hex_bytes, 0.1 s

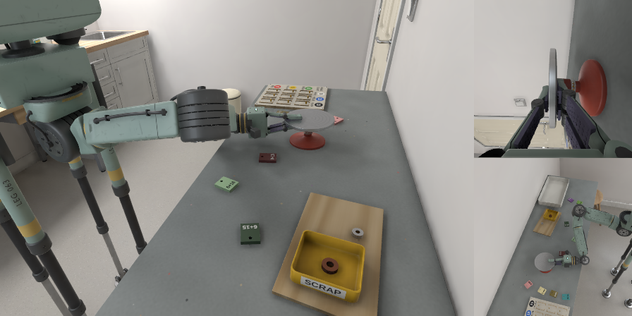R 162 377 804, 100 -2 -3, 2 100 0, 10. Camera 452, -3 53 85, 100 5 0

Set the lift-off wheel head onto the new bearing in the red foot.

8008018048068047F9C05
